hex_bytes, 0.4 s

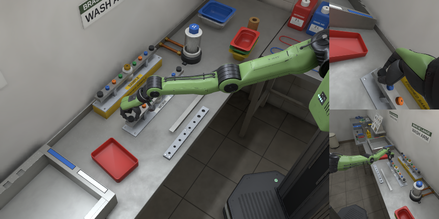R -131 1104 824, 0 100 0, -100 0 9, 14, tips 17 26 124, 15 65 125, 6 45 70, -11 42 61. Base. Camera 1183, 1 79 62, 100 -1 0

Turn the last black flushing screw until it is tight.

800800800800800800D337557F580288E809802800800800800800800800800800
